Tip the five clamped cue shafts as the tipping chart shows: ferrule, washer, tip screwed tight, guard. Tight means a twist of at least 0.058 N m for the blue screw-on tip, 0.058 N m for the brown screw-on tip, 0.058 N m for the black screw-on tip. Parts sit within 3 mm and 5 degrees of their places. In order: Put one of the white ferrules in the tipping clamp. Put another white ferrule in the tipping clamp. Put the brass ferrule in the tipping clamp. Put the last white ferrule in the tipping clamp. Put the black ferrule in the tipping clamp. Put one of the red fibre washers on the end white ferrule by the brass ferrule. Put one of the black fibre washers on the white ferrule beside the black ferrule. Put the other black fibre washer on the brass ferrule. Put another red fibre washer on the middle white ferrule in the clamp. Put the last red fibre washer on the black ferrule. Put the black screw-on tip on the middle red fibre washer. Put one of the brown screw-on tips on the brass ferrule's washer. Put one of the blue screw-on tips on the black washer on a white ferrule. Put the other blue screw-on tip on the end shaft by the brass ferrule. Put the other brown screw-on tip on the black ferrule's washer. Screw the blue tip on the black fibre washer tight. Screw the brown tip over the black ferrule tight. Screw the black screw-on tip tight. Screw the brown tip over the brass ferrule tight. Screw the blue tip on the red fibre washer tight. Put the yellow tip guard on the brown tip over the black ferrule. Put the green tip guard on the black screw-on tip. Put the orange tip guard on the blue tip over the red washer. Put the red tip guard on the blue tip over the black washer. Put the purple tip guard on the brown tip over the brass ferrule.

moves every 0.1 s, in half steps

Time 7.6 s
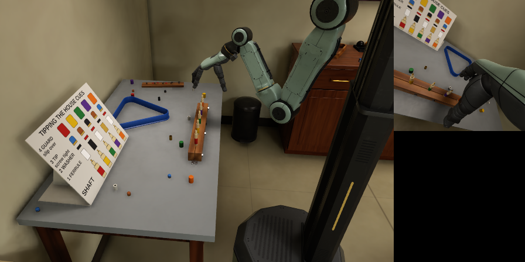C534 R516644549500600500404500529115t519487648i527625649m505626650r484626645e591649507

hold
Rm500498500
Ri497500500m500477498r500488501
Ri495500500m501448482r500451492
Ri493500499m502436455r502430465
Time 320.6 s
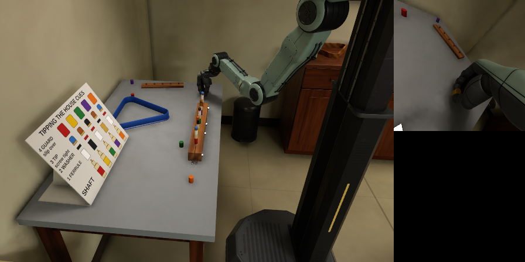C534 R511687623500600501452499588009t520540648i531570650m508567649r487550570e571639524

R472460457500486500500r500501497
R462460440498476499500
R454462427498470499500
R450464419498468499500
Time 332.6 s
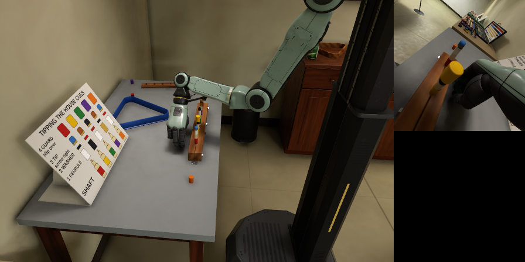C534 R485691506500600500477500403009t519541648i531571650m508568649r487548576e563630497

Rr500500497
Ri499494498r500500497
Rr500500497
Ri499495498r500501497
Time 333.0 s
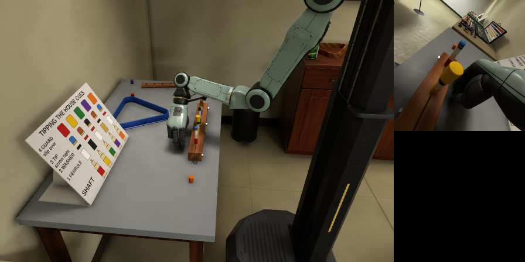C534 R485691506500600500477500403009t519541648i531570650m508568650r487548573e563630497

Rr500501497
R500490500
R502472501500502500500r499501498
R500456503500508500500
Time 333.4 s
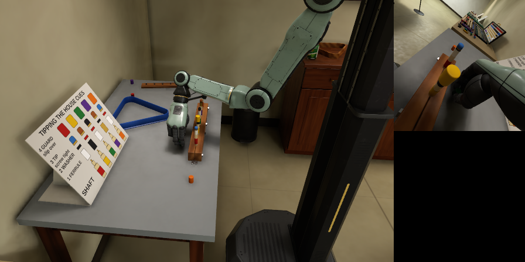C534 R485688506500600500476500403009t519541648i531570650m508568650r487550569e563630497

R502450504500518500500
R504450505500526500500r500502498
R507450507500532500500
R509448514500534500500
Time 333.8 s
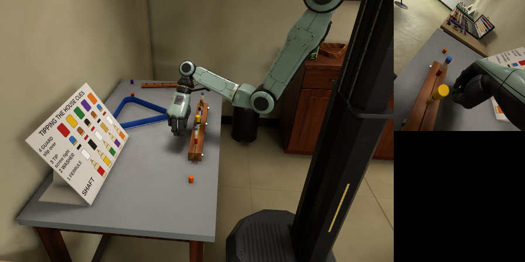C534 R485676507500600501459500409009t519541648i531570650m508568650r486552567e567632495

R513450519498536499500
R518454526498536499500
R524458532500536500500
R527460537500536500500
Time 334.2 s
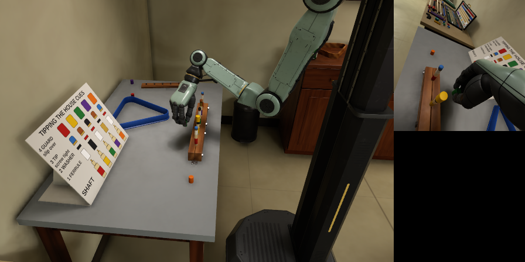C534 R489666513499600500436500424009t519541648i531570650m508568649r486552567e574634494

R529462538500534500500
R531464540500534500500
R534466542501534498500
R535470543501534498500
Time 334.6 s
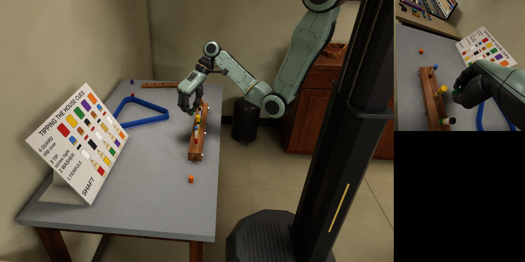C534 R496658522499600500418499443009t519541648i531570650m508568649r486552567e579635493

R534472542500536500500
R531478540500532500500
R526484536501526498500
R519496529501518498500
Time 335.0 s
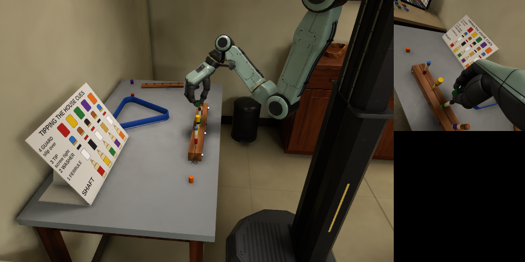C534 R503652531499600500406499465009t519541648i531570650m508568649r486552567e583636492

R513510519
R507516510501502498500
R504512505
R502506501
